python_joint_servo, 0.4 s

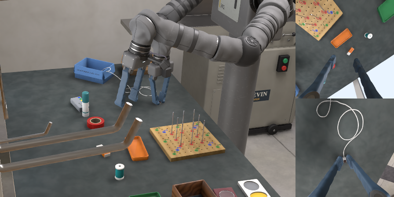R joints 55 -5 -72 80 96 -127 9, 444 137 14, 0 0 -100, -93 -38 0, 12. L joints 71 46 -52 70 106 -117 3, 669 419 185, 20 -3 -98, 78 61 14, 62. Camera 1106 1764 899, -32 -84 -45, -94 33 5
right.servo_j([0.958, -0.092, -1.262, 1.405, 1.679, -2.211, 0.151])
right.gripper.move(0.012)
left.servo_j([1.232, 0.804, -0.906, 1.221, 1.855, -2.051, 0.051])
left.gripper.move(0.062)

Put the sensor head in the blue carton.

right.servo_j([0.973, -0.087, -1.262, 1.417, 1.705, -2.224, 0.177])
right.gripper.move(0.000)
